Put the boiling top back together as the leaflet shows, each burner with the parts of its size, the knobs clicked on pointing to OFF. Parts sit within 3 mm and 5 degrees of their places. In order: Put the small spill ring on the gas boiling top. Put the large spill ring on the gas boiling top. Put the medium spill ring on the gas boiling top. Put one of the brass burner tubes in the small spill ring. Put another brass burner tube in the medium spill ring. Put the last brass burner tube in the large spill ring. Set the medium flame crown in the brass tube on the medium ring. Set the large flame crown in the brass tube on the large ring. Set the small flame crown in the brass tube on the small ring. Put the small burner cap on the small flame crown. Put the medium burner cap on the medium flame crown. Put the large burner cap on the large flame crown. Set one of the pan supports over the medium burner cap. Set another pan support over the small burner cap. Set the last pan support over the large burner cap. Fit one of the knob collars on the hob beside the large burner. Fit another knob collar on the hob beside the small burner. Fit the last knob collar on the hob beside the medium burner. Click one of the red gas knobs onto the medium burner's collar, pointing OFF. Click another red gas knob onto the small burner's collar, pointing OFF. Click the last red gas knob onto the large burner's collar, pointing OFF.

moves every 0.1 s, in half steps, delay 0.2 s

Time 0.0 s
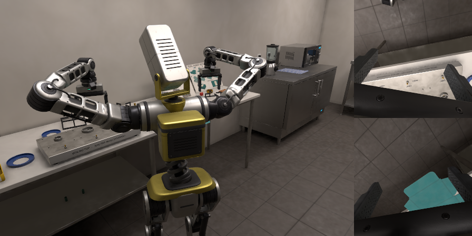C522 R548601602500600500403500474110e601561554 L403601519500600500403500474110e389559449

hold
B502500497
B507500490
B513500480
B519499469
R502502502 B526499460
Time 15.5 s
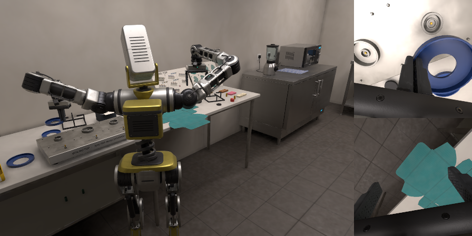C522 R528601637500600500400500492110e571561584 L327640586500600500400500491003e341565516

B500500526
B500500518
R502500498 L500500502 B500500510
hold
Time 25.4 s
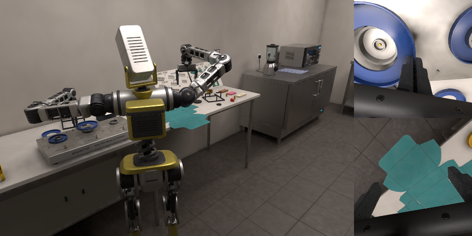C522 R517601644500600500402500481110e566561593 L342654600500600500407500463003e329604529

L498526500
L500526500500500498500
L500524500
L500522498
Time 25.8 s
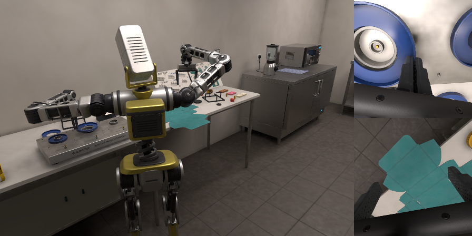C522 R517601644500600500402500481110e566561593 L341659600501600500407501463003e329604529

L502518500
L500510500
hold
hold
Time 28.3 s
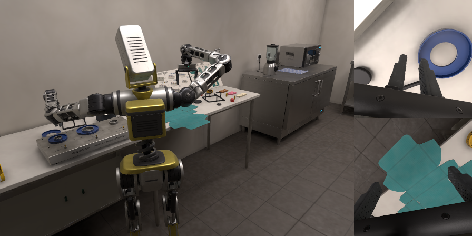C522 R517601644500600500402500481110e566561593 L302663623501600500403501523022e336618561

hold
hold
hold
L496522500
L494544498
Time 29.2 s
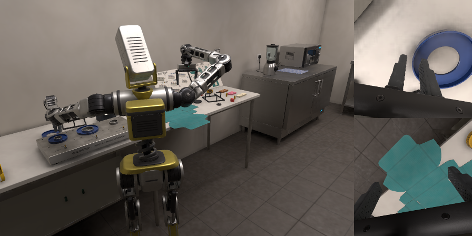C522 R517601644500600500402500481110e566561593 L300673623500600500403500524022e337621561

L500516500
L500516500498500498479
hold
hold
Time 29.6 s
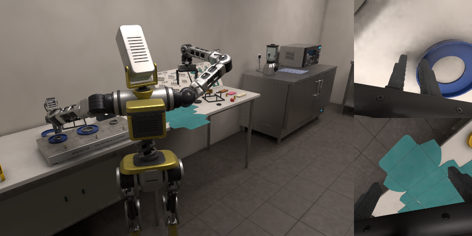C522 R517601644500600500402500481110e566561593 L300675623499600501403499524021e338622562

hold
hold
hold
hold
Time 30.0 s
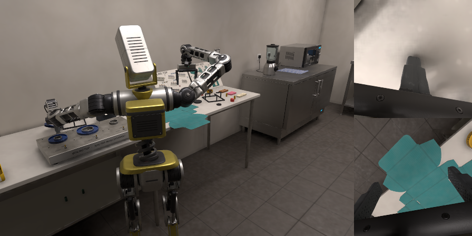C522 R517601644500600500402500481110e566561593 L300678623500600500403500524000e338623562

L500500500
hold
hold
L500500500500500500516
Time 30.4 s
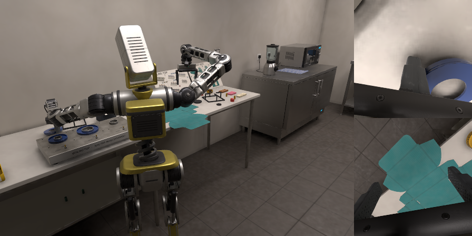C522 R517601644500600500402500481110e566561593 L300678623500600500403500524000e338622562

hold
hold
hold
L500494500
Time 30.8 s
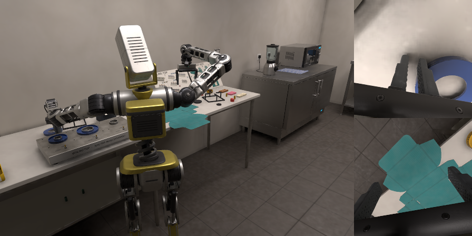C522 R517601644500600500402500481110e566561593 L300677623500600500403500524016e338622562

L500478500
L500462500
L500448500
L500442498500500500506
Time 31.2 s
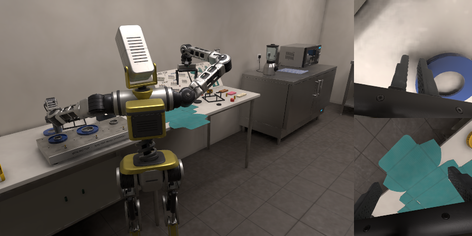C522 R517601644500600500402500481110e566561593 L300673623500600500403500524016e337621562

L500448498
L500468500
L500494500
L500512500
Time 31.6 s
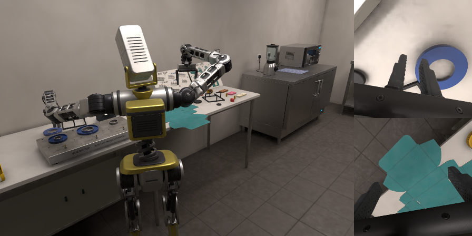C522 R517601644500600500402500481110e566561593 L300662623500600500403500524022e336618562

hold
L500504500
hold
hold
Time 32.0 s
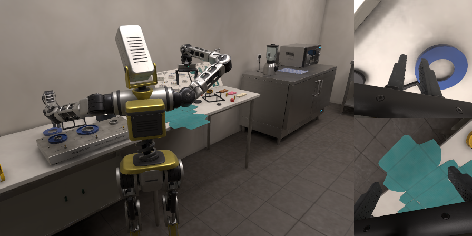C522 R517601644500600500402500481110e566561593 L300664623500600500403500524022e336618562

L498498506508498498500
L494494514516496498500
L490490522522494496500
L490488526528494494500
L490488528532494494500
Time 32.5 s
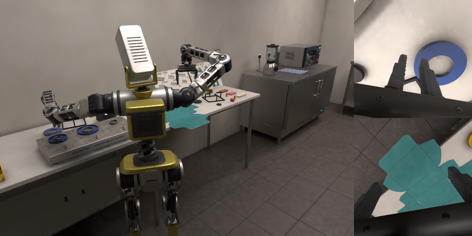C522 R517601644500600500402500481110e566561593 L299663626502599511402500521022e336618560

L490490528532494494500
L490496524526494494500
L490502518522496496500
L494510514516496498500
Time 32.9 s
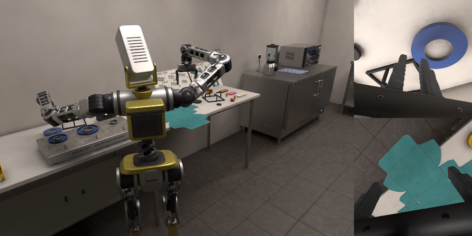C522 R517601644500600500402500481110e566561593 L297661631505595531401500517022e335620556

L498514508508498498500
L500512504
L500504500502500500500
hold
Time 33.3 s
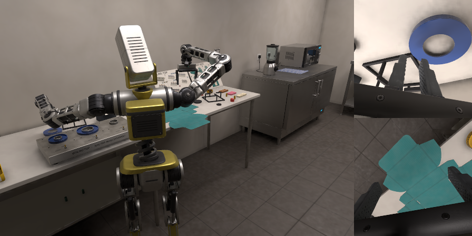C522 R517601644500600500402500481110e566561593 L296663634506592540401500515022e335622555

hold
L498512504494494500527
L498526508488486502500
L500536512484482502500
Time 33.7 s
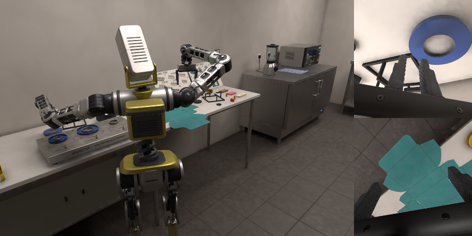C522 R517601644500600500402500481110e566561593 L295663634506591540401500514024e335622554

L498542510484482502500
L498540506488486502500
L498534504492492500500
L500528502
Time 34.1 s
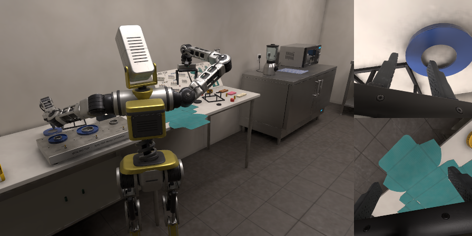C522 R517601644500600500402500481110e566561593 L295673636500596529400500501049e338623562

L500522500
L500514498
L500504500
hold
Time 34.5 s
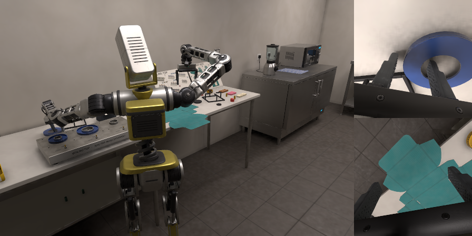C522 R517601644500600500402500481110e566561593 L295677636500596528400500499049e339624564

L500500500500500500460
L500500500500500500460
L500500500500500500471
hold
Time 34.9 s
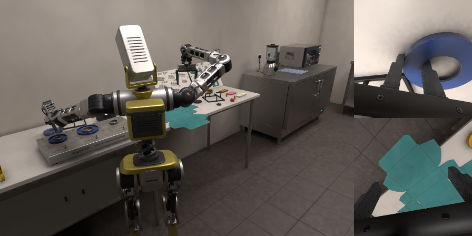C522 R517601644500600500402500481110e566561593 L295678636500596528400500499029e339624564

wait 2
R494500502498500502500 L500488500
R486502502496500506500 L502476498
R478502504494500510500e496510518 L508462498
R474502504490500512500e492512522 L514452500
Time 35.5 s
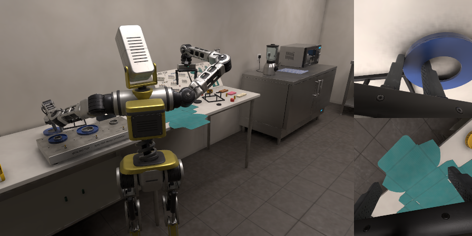C522 R516601644499600499402498481110e566561594 L295676636500596528400500499029e339624564

R468504506488500516500 L522442502e486482482
R458504508486502518460 L532432502502498496500
R450504508484502522460 L546424504504494486500
R446506510482500526460 L560418508506492474500
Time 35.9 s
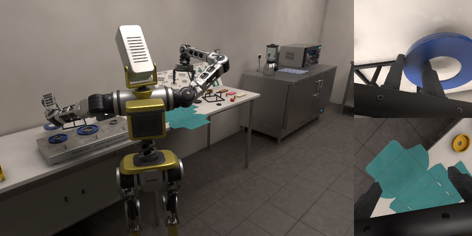C522 R508602646486598489403485482110e563562599 L300662636500596528400501499029e336620559

R442506512480500526460 L570416510508490470500
R440504510480502526460 L578418510508488470500
R440502510480502528480 L584420513508488468500
R440502510480500528500e476512528 L588422515510488468500
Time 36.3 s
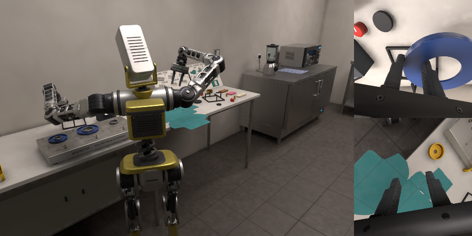C522 R497603648470593477407466486030e559564604 L313647638515593533402518492029e335618559

R440502512482502528500 L590426515510490468500
R440500510480502528500 L592430515508490468500
R442500510480500528500 L592430517508488468500
R442502510480502528500 L594432517510488468500
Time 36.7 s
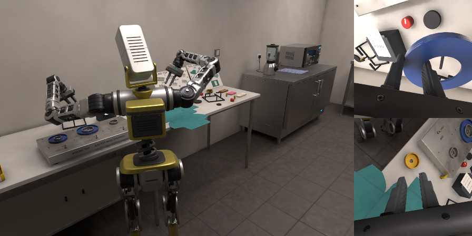C522 R481603650449577462418443495022e552568613 L335628641534584542411544485029e336619560

R440500510480502528500 L596434517510488468500
R442498510480502528500e470524528 L596434517510490468500
R442500510480502526500 L594436517510490468500
R442500510480502526500 L594436517508488470500
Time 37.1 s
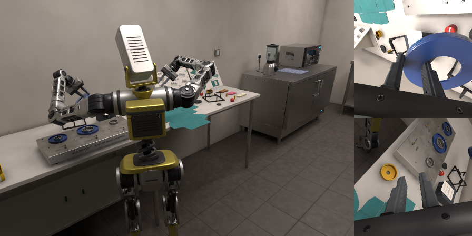C522 R468603652435558452431428506022e545575620 L356613645548571552426564481029e339622563

R442498510480500528500 L596438517508488470500
R442496510480500528500 L596438519510488470500
R442496508480502528500 L596440517510488468500
R444496506480502528500 L596442517508490468500
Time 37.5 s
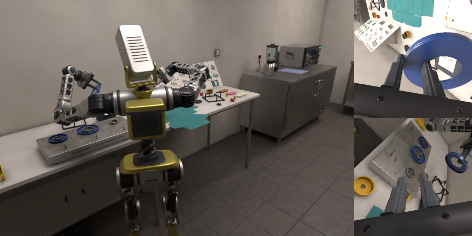C522 R455603655425535444447417518022e537583626 L377599649557555561444581480029e343625570

R446496506480502526500e462532516 L592444517508490470500
R446496506482502526500 L590446517510488472500
R450496504484502524500 L582450514508490474500
R456496502484502520500 L574454512508492476500
